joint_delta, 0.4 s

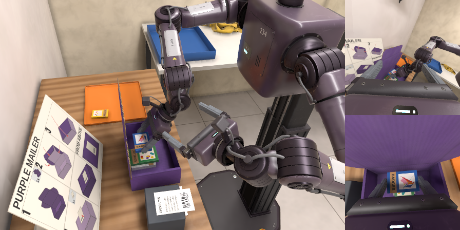R joints 84 4 -102 90 -74 -43 -5, 522 54 109, 60 0 -80, -1 -100 0, 84. L joints -9 54 37 116 -71 38 -112, 441 261 366, 40 -90 -17, -86 -43 27, 110. Torso joints 814. Base. Camera 606 730 816, -20 -73 -65, -97 24 3

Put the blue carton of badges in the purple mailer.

R480496477478542487474492 L500500500499500500500500 B500500500
